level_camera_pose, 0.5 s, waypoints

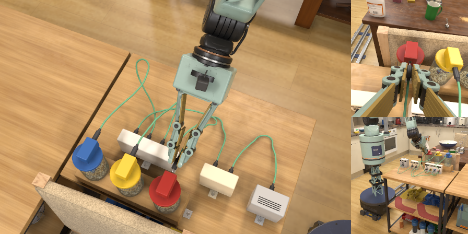R -16 843 306, -32 66 -68, -91 -1 41, 11. Base. Camera 1795, -3 90 44, 100 3 0
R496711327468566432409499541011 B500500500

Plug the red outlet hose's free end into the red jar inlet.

R495711324468565431409499541000
